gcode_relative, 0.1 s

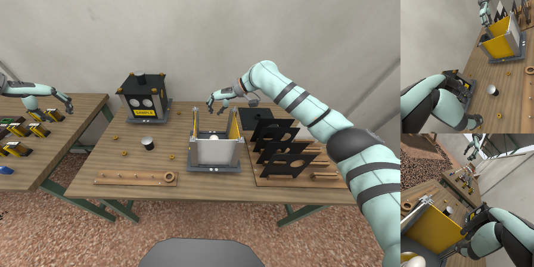R 574 -39 1034, 4 19 -98, 19 96 19, 16, tips 13 25 104, 18 53 105, 3 53 105. L 438 426 1122, 0 0 -100, -82 57 0, 34, tips 13 -16 104, 18 -63 106, 3 -62 105. Base. Head 2 42. Camera 129 4 1394, 67 2 -74, 3 -100 0

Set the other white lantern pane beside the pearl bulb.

T1 G91 G1 X3.1 Y-23.8 Z-1.1 A0.0 B-0.1 C-4.0 S15.5
T2 G91 G1 X0.0 Y0.0 Z0.0 A0.0 B0.0 C0.0 S34.2
